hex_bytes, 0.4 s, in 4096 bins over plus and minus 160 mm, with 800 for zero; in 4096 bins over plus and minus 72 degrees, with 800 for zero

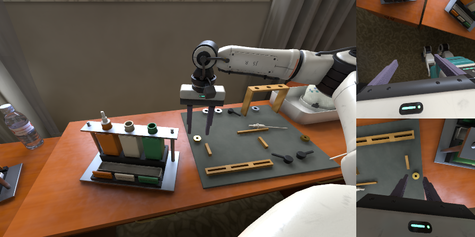R 73 369 415, 0 100 -1, -100 0 10, 52. L -367 66 -81, 0 100 0, 83 0 56, 128. Base. Head -34 37. Camera 432, 0 61 79, 100 0 0

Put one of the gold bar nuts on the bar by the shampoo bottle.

7FA80F9607FF7F27FE98F800800800800800800000800800800800800
